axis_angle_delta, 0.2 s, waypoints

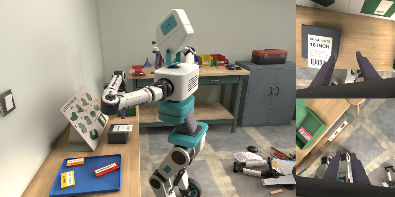R 337 -291 314, 10 11 -99, -34 -93 -14, 28. L 303 272 126, 1 -1 -100, 72 -70 1, 59. Base. Camera -471 1220 698, 48 -80 -36, -86 -51 -3

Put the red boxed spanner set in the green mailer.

right position: 0.0 0.0 0.0
left position: -1.8 5.3 0.1; rotation: 0.07 0.23 0.97 2.1
base: 0.0 0.0 0.0
